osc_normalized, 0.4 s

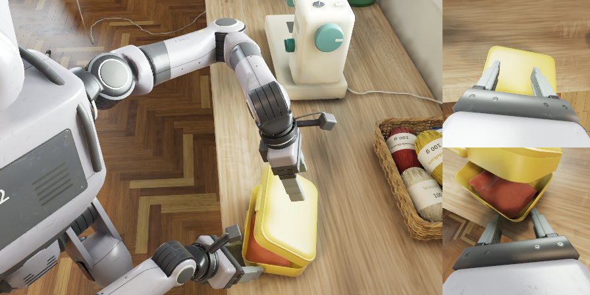R 384 280 33, 19 74 -65, 97 -24 0, 62. L 397 424 167, 30 19 -93, 52 -85 -1, 66. Camera 686 -136 877, -47 53 -71, 75 66 0

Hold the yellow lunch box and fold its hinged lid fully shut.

[0.000, 0.000, 0.000, 0.000, 0.000, 0.000, -0.32, -0.264, -0.160, -0.209, -0.003, 0.003, 0.000, -0.40]
